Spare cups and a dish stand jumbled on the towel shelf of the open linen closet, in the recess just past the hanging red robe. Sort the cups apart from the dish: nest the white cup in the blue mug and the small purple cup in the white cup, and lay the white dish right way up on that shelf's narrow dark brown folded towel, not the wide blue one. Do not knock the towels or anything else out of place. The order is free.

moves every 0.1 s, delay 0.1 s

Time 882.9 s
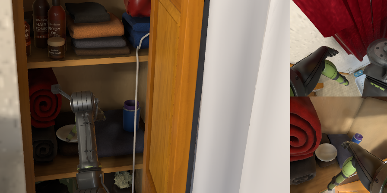C526 R453706599472594520541493591096t515471613i521622614m504623615r487623611l471619590e470717516 L304667417500600500527500404096t515512623i521394624m504394625r487393622l472396602e299679351

done
